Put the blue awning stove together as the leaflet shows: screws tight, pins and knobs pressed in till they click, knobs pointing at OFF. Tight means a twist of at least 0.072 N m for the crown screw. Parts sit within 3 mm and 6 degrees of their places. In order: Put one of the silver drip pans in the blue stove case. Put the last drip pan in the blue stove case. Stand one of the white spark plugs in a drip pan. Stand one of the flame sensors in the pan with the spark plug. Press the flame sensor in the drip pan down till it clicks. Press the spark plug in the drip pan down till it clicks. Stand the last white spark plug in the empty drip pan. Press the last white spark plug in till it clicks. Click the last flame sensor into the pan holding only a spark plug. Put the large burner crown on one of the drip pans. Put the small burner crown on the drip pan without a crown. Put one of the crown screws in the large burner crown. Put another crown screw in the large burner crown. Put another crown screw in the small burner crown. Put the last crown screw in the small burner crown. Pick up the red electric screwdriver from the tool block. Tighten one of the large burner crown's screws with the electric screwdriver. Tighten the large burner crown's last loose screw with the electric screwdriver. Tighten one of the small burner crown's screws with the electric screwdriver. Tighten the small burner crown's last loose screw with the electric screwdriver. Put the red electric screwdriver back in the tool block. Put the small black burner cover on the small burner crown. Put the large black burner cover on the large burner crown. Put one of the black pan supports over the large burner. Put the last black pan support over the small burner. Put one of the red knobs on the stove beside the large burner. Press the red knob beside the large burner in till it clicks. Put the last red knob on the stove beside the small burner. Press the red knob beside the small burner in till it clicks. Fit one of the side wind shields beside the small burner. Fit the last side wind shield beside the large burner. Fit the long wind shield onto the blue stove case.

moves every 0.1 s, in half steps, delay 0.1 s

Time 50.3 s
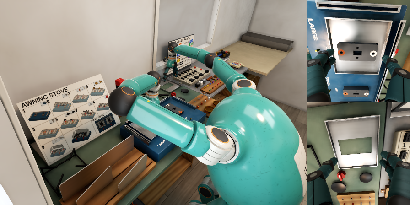C533 R532666589501600499568500573104t500439645i512560647m488560647e591610542 L500658453500600501426499568115t500567645i512435646m488435646e475586383

hold
hold
R490522502500496500500
R478546502500494500500
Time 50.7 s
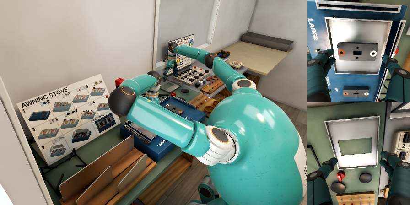C533 R532666590501600500568500573104t500439645i512560647m488560647e591610543 L500658453500600501426499568115t500567645i512435646m488435646e475586383

R476552502
R484544502502496500500 L500500500
R492540502
R498534500
